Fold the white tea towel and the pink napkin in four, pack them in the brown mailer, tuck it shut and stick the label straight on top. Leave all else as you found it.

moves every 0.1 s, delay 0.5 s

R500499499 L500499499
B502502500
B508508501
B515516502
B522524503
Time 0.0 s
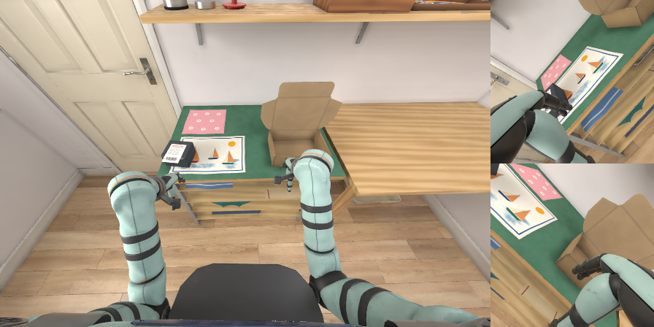C550 R535623337500600500502500600081t513490603i518589604m503589605e548624258 L442622321500600500498500400081t513510603i518411604m503410605e442628245

B529530503
B534536504
B539541505
B542545505
B544547505
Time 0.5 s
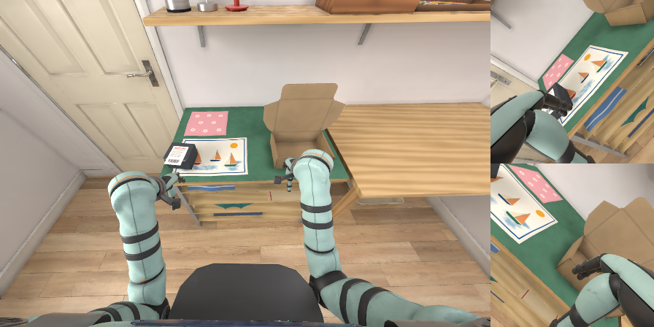C550 R534622338500600500502500600081t513490603i518589604m503589605e548624259 L441622322499600500498500400081t513510603i518411604m503410605e441628246

R499498499 B545548505
B544548505
B543546505
B540542505
B535537505
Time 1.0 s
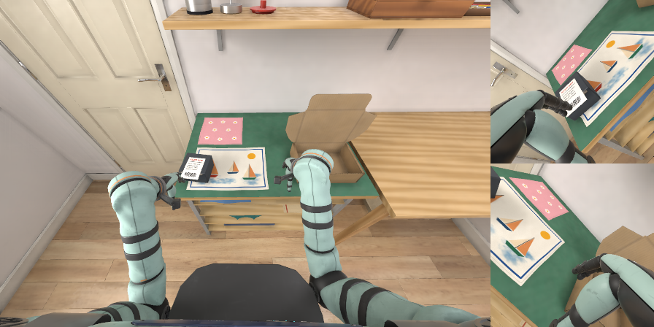C550 R535623337500600500502500600081t513490603i518589604m503589605e550624256 L441622321500600500498500400081t513510603i518411604m503410605e444628243

B529531504
B523525503
B517518502
B510510501
hold
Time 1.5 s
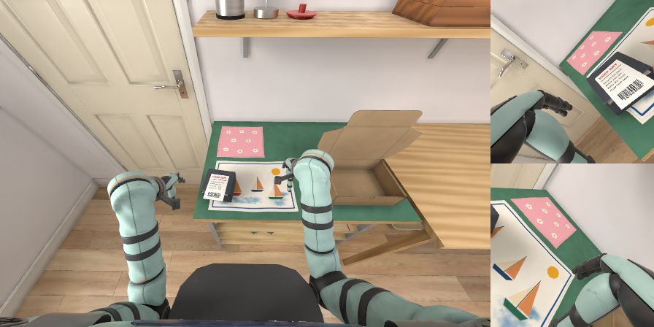C551 R535623337500600500502500600081t513490603i518589604m503589605e551624255 L442623321500600500498500400081t513510603i518411604m503410605e445628242

L503497498
hold
hold
hold
hold
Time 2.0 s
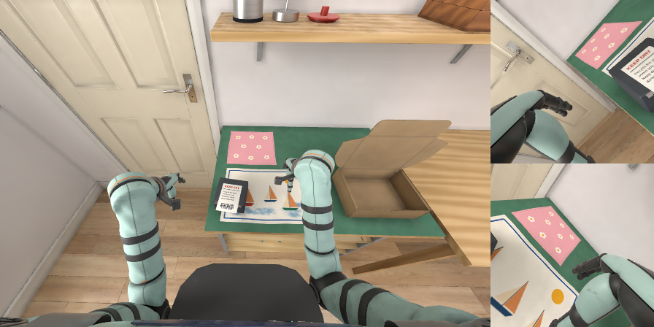C551 R536623336500600500502500600081t513490603i518589604m503589605e549624257 L442623320500600500498500400081t513510603i518411604m503410605e443628244

R500504499e516505504 L500504500e480505500
R501512498e535513510 L501512499e457513501
R501520499e543518514 L500520498e447517503
R500523500e544518516 L500523499e450516504
R500522500e535516515 L500522500e470517504
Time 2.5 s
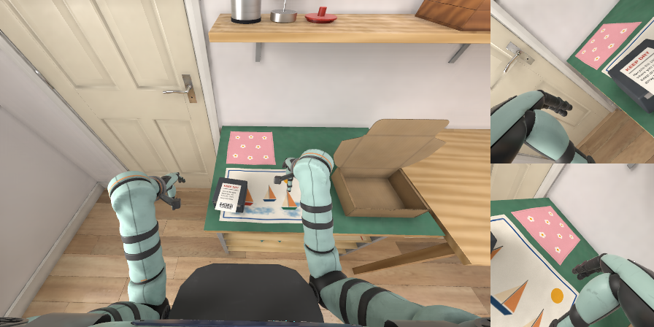C550 R535623337500600500502500600081t513490603i518589604m503589605e548624259 L442622321500600500498500400081t513510603i518411604m503410605e442628245

R500517499e515519511 L500517499e492520505
R501508498e500517507 L500509498e502518506
L500500498e502508504
R500496499 Le501500502
hold
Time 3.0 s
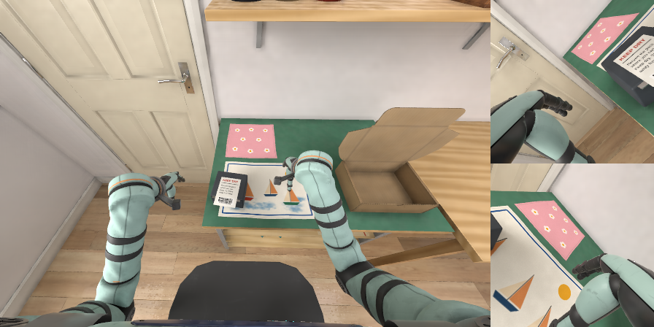C552 R535623333501600500502500600081t513490603i518589604m503589605e565622259 L442623317499600500498500400081t513510603i518411604m503410605e421625242

hold
R500500499
R505503500t500503501i500497501m500496500 L502499500500503501500
R516509501500500499500t500507502i500496501m500498500 L508497500501509504500
R526515502500500498500t500501500i500499500m500499500 L514495499501513506500
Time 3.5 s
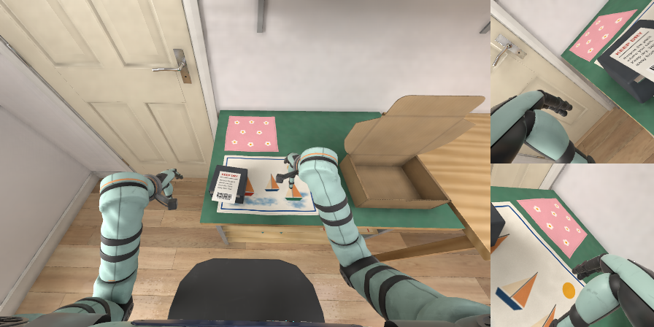C554 R535620330500600500502500600081t513490603i518589604m503589605e569622259 L442620314500600500498500400081t513510603i518411604m503410605e420625240

R533520503500501498500t500504501i500497501m500498500 L516494499501515507500
R535521503500501498500t500499500i500500501 L515494500501516507500
R533519502 L515494500501516507500
R527516502501500499500 L515494500501516507500
R519511501501500498500 L514495499501515507500
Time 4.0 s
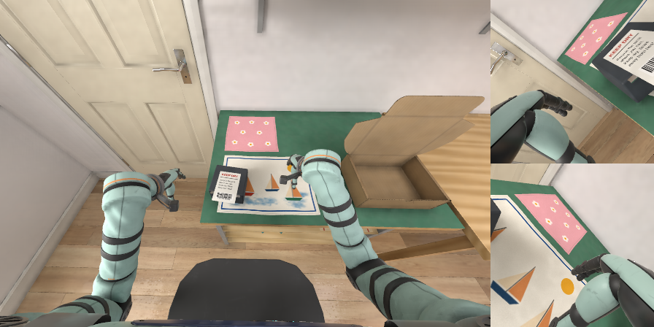C554 R540624330501600500502500600081t513493604i518586605m503587605e572622258 L444620314496600501489500401081t513510603i518411604m503410605e419625241

R512507500 L514495499501515506500
R505502500 L514495500501516506500
L514495500501516507500
R500499499 L514495499501515507500
L515496499501515507500
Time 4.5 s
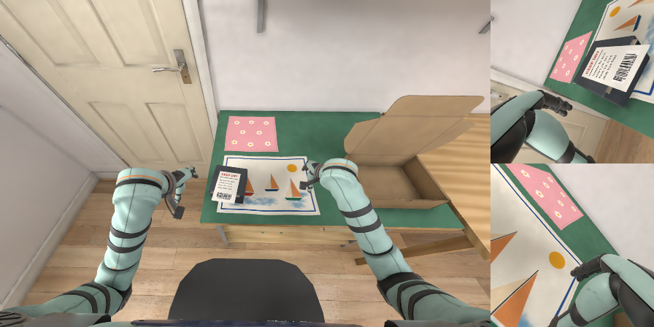C554 R556634332504600500503500600079t513493604i518584606m503585605e587619250 L451617315482598506460499408081t513510603i518411604m503410605e417624248

L515497499501516507500
L515497499501516506500
L517497499501516506500
L520498500501515507500
L521499500501515507500
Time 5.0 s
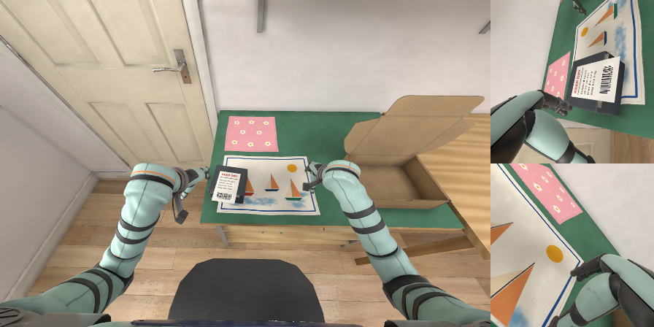C554 R558636332505600500503500600079t513493604i518584606m503585605e589619249 L459615315472595515436493424081t513510603i518411604m503410605e416621256

L521499500501516506500
L520500500501516506500
L520501499501516507500e511496513
L520501499501515507500
L521500499501515507500
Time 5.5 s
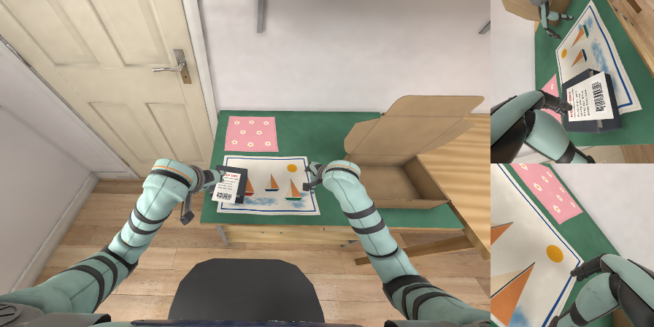C554 R558636332505600500503500600079t513493604i518584606m503585605e589619249 L469615315465590526418484446081t513510603i518411604m503410605e418619264

L521500499501516506500
L519501500501515506500
L518501500500514506500
L515500499500512505500
hold
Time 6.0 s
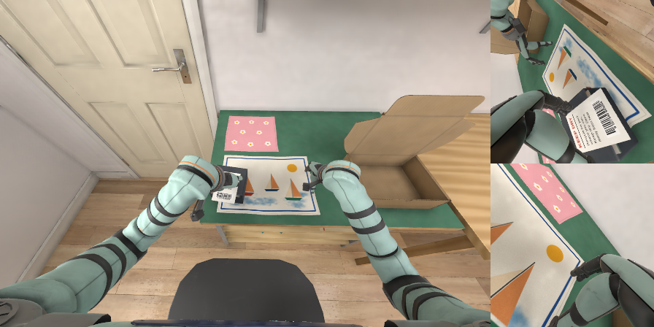C554 R558636332505600500503500600079t513493604i518584606m503585605e589619248 L480615316463585538408473472081t513510603i518411604m503410605e423616272

hold
R499498499
hold
L500499499
hold
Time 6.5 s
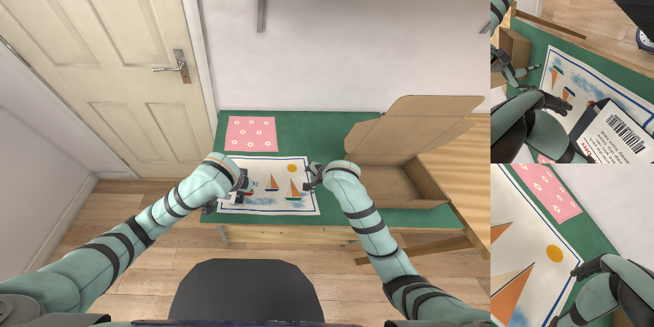C554 R558636332505600500503500600079t513493604i518584606m503585605e589619248 L490616317465580548408462495081t513510603i518411604m503410605e428613279

R499497499
L499498499
hold
hold
R500508498500501500500e503499497 L499511505501501500500
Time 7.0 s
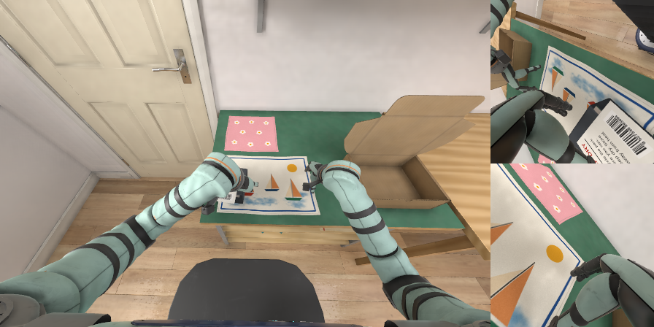C554 R558636332505600500503500600079t513493604i518584606m503585605e589619248 L490616317465580548407463495081t513510603i518411604m503410605e428613279

R501517497 L499523511
R501517498 L499522511
R500512499 L499516507
R500506499 L499508504
L499502501
Ri500502499m500501500
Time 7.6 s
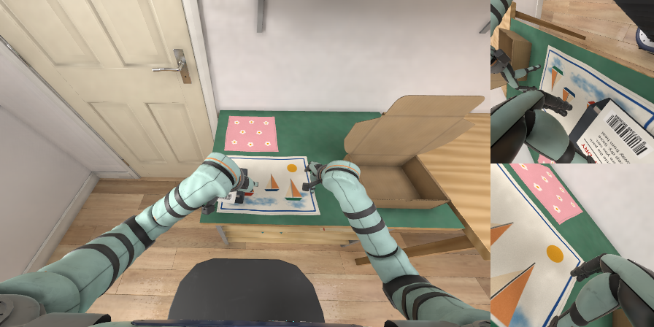C554 R558637332505600500503500600079t513493604i518584606m503585605e589619248 L490618318465580549407462495081t513510603i518411604m503410605e427613278

hold
Ri500503499
hold
Ri500504498 L500497499
hold
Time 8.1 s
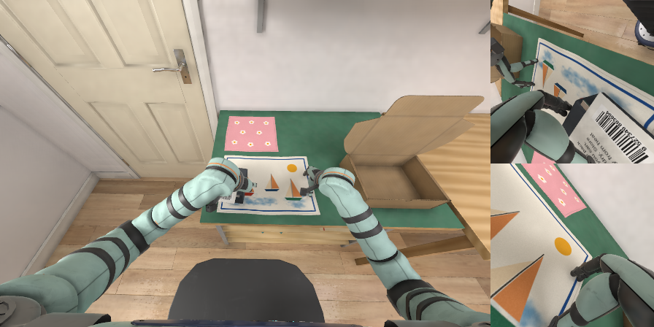C554 R559643332505600500504499600079t513493604i518584606m503585605e590619246 L490626322465580549407462495081t513510603i518411604m503410605e425614276

Ri501504497
hold
hold
Ri500502499
Rt500506500i500490501m500494500
Rt500512500i499484502m500488500
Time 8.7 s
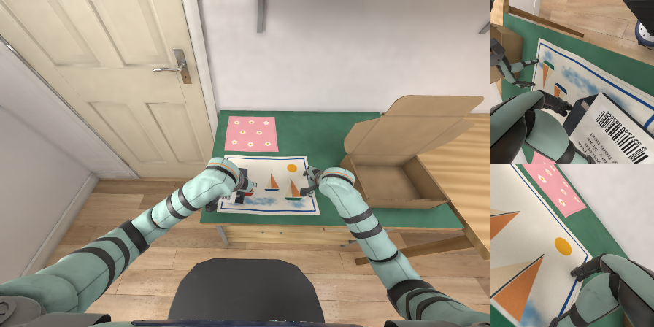C554 R559643332505600500504499600079t512493604i517584606m503586605e590619246 L490626322465580549407463495081t513510603i518411604m503410605e425614277

Rt500513500i500482501m500487500
Rt500512500i500485501m500487501
R500501498t500513500i500486500m500487500
Rt500515500i500487500m500488500
Rt500514500i500501500m500488500
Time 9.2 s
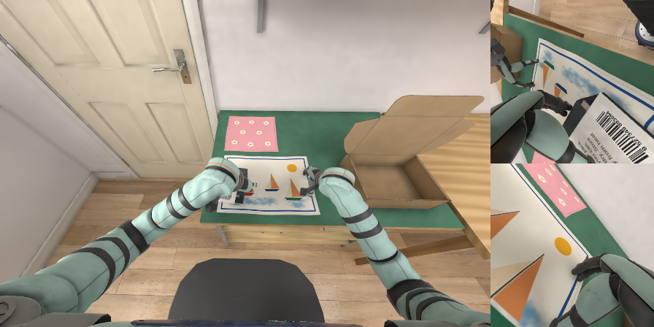C554 R559643332505600500504500600077t512494604i518582604m503585605e590619246 L490626322465580549407463495081t513510603i518411604m503410605e425614277

R500501498t501508500i500502500m500488500
Rt501498500m500488500
Rm500488500
Rt501512498i500491499m500498498
R500501499t502526495i500483497m500495497
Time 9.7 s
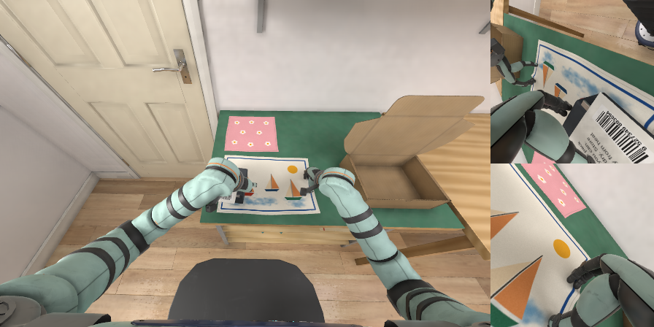C554 R559643332505600501504499600046t512509604i518567605m503567605e590619246 L490626322465580549407463495081t513510603i518411604m503410605e425614277

Rt503536490i499477495m501492496
Rt503530490i499479495m500491497
Rt502518493i499485496m500491498
Ri500488497m500492499 L499498499
R500499499t502511495i500487496m500492499
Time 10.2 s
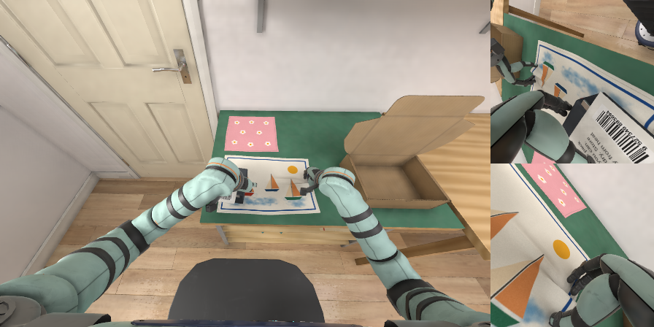C554 R558643332505600500503500600036t512513604i518567605m503556605e590619246 L490626322465580549407463495081t513510603i518411604m503410605e425614276

Rt502513494i500485495m501492498
Rt502514493i499484494m501492497 L500499499
Rt501513494i499485494m501493498
R500498498t501511495i500487495
R501496498499500500500t501509497i501488496m500494499
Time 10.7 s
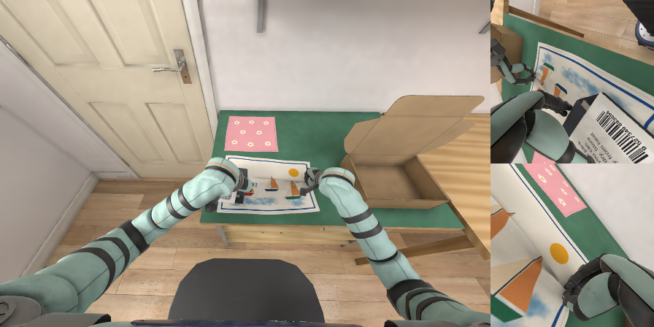C554 R558643332505600500504500600000t514539599i517550603m503547603e590619246 L490626322465580549407463495081t513510603i518411604m503410605e425614276

R501496499t500508497i500489496
Rt499508497i499489496
Rt499508497i499489496
Rt499507498i500490497
hold
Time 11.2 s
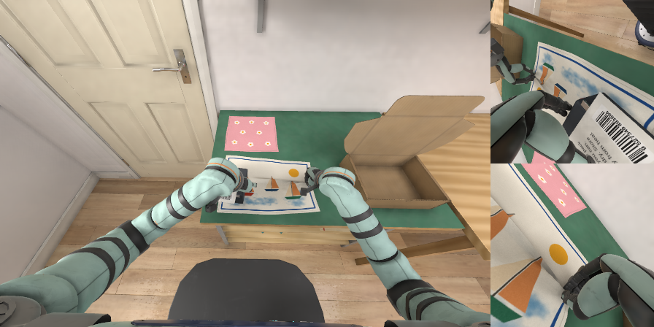C554 R559642332505600500503500600000t515539600i517549604m504544604e590619246 L490626321465580549407463495081t513510603i518411604m503410605e425614276

hold
Rm500496498
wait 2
R499495499 L494501500
R499491499 L489502501
R499490499 L487500501
R499491499 L487498501
L488494501500499500500
R500497500 L489490501e496499500
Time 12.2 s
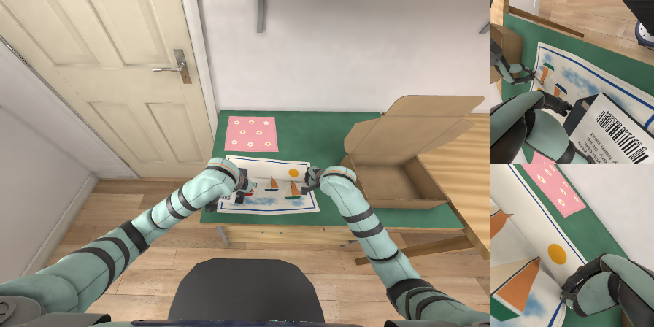C554 R559642332505600499504501600000t516538601i518549605m504541604e590619246 L490626321465580549407463495081t513510603i518411604m503410605e425614276

L489488502i499506502m500505501e497498502
L489488502i499507503m499507502e497497503
L492491501i499509504m499509502
Li498511504m499511502
Li498512504m499512502
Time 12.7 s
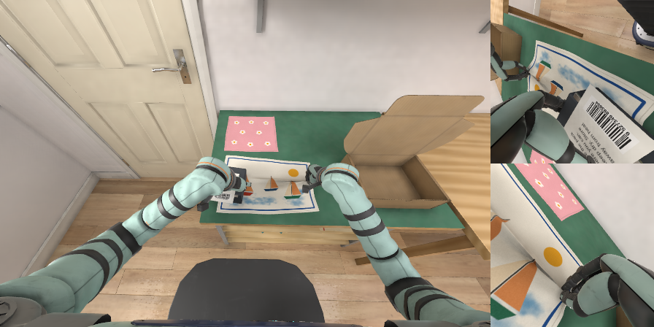C554 R558638332505600499504501600000t516538601i518549605m504541604e589619247 L484626322466580549407463495081t513510603i518407603m504406604e419614275

Li499512504m499512502
R498498499 Li499511504
Li499511503m499510501
Li499511503m499510501
hold
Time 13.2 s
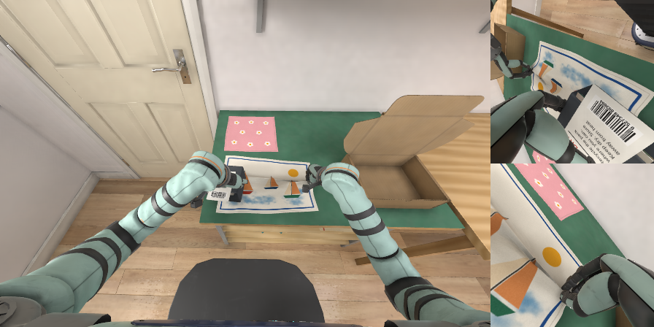C554 R558638332505600499504501600000t516538601i518549605m504541604e589619247 L482622322466580549407463496081t513511603i518406602m504406604e418613276

Lm499511501
Li500512504
Li500513504m500512501
hold
Lm500512502
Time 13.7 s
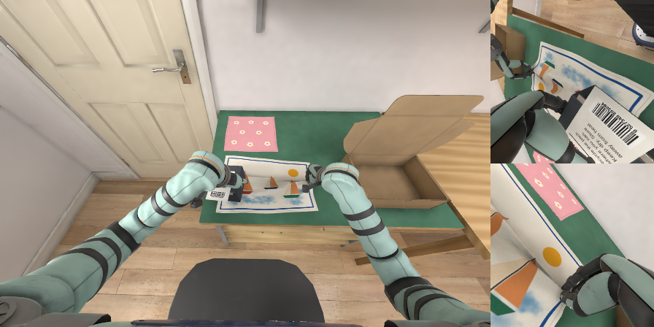C554 R558638332505600499504501600000t516538601i518549605m504541604e589619248 L482622322466580549407464496081t513510603i517409603m503409605e418613276

R501498499 Li500513504
R512498499
R524498499 Li500513504
R529499499
R530499498 Li500513504
R529498498 Lm500511501
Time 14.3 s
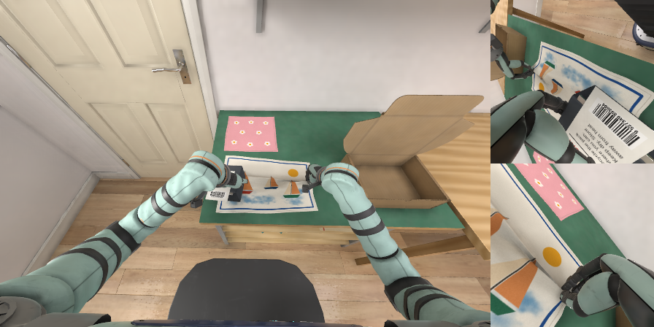C554 R558638332505600499504501600000t516538601i518549605m504541604e589619248 L482622322466581549407464496081t513510603i517410604m503410605e418613276

R529498499
R529498499 L493500502
R527498498
R522498499
R516498499
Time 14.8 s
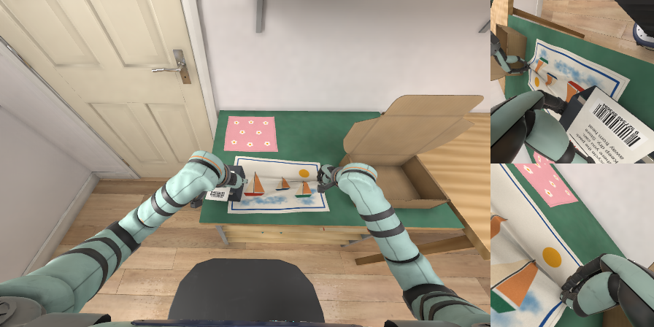C554 R571639331505600499503501600000t516538601i518549605m504541604e596615244 L482622322467581549407464496081t513510603i518411604m503410605e418613276

R507498499
hold
Lm500510501
hold
Lm500509501
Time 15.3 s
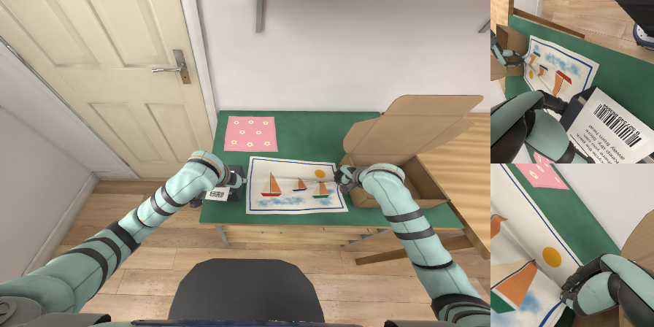C554 R587639331504600499503501600000t516538601i518549605m504541604e604610239 L482621323467581549407464496081t513511603i518411604m503411605e418613276

Li501512503
hold
R497497500
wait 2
R498498499 Lm500508501
hold
L494504501
L496509501
